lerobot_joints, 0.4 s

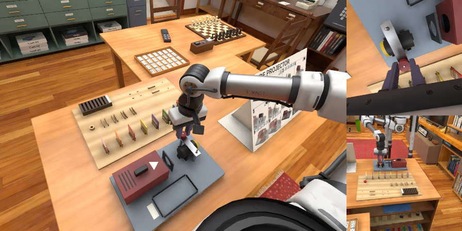R joints 81 104 -101 129 -86 73 38, 596 -119 99, 1 1 -100, -13 99 0, 24. Torso joints 665. Base. Camera 289 61 578, 61 -27 -75, -31 -95 9
{"j1.pos": 81.3, "j2.pos": 103.7, "j3.pos": -100.8, "j4.pos": 128.9, "j5.pos": -85.9, "j6.pos": 72.6, "j7.pos": 37.9, "grip.pos": 22, "t1.pos": 665.0, "forward.pos": 0.0, "left.pos": 0.0, "turn_left.pos": 0.0}

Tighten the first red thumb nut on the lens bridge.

{"j1.pos": 80.8, "j2.pos": 105.9, "j3.pos": -102.0, "j4.pos": 128.7, "j5.pos": -84.3, "j6.pos": 70.6, "j7.pos": 89.1, "grip.pos": 11, "t1.pos": 665.0, "forward.pos": 0.0, "left.pos": 0.0, "turn_left.pos": 0.0}
